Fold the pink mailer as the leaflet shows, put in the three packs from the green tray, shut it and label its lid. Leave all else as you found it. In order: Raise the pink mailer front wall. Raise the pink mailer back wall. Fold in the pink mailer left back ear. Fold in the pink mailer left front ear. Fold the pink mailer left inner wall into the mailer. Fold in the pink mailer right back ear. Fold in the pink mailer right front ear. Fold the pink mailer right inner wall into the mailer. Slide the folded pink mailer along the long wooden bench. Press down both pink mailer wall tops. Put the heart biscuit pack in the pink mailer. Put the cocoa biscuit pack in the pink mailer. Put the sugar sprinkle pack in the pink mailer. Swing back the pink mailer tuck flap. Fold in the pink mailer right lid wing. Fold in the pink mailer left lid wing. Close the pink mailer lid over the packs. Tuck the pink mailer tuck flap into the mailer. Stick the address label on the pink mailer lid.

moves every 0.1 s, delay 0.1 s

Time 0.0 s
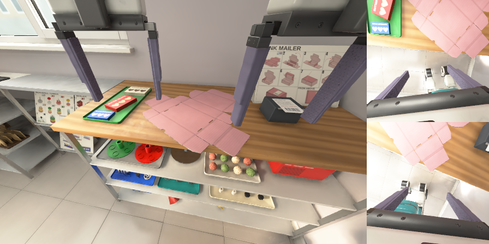C538 R540532291500600500600500506128e604483256 L467532312500600500600500506128e415479260 E496538

hold
R500498500 L500498500
R500494500e500494500 L500494500e500494500
R500489500e500488500 L500489500e500488500
R500484500e500483500 L500484500e500483500
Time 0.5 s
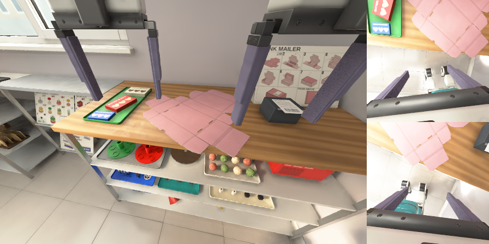C538 R540532291500600500600500506128e604483256 L467531312500600500600500506128e415479260 E496538

R500479500e500480500 L500479500e500481500
R500474500e499478500 L500474500e501479500
R500475500e499478500 L500475500e501479500
R500479500e500479500 L500479500e500479500
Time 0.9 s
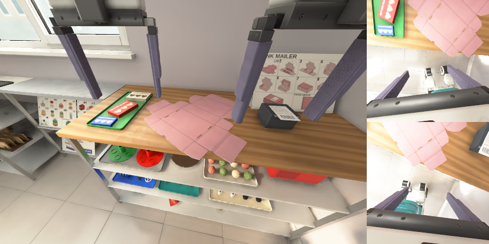C538 R540531291500600500600500506128e603483256 L467530312500600500600500506128e415478260 E496538

R500481500e500480500 L500481500e500479500
R500480500e500480500 L500480500e500480500
R500479500e500480500 L500479500e500480500
R500481500e500480500 L500481500e500480500
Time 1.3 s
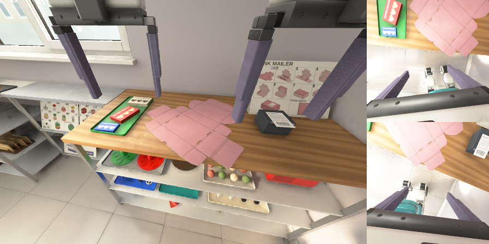C538 R540530291500600500600500506128e603483256 L467530312500600500600500506128e415478260 E496538

R500481500e500480500 L500481500e500480500
R500480500e500480500 L500480500e500480500
R500479500e500480500 L500479500e500480500
R500480500e500480500 L500480500e500480500
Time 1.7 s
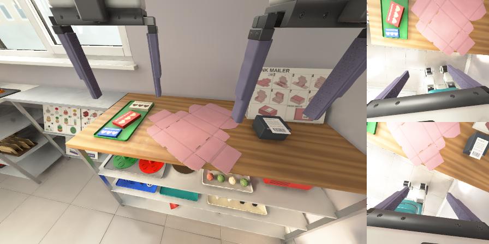C538 R540530291500600500600500506128e603483256 L467530312500600500600500506128e415478260 E496538

R500482500e501480500 L500481500e500480500
R500481500e500480500 L500480500e500480500
R500480500e500480500 L500481500e500480500
R500480500e500480500 L500481500e500480500
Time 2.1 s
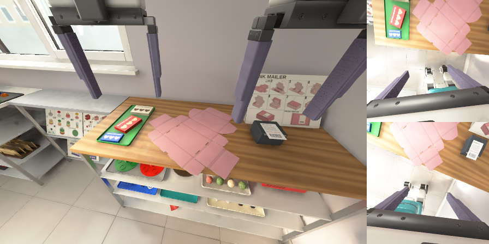C538 R540531291500600500600500506128e603483256 L467530312500600500600500506128e415478260 E496538

R500482500e501481500 L500482500e499480500
R500486500e502481500 L500485500e498481500
R500491500e502487500 L500491500e498486501
R500496500
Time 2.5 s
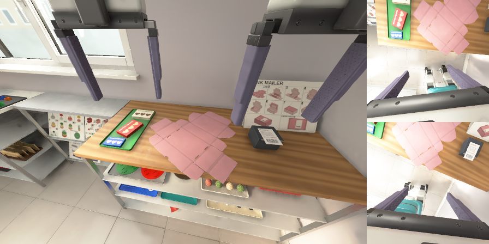C538 R540533291500600500600500506128e604484256 L467532312500600500600500506128e415479260 E496538

hold
hold
L500498500
hold
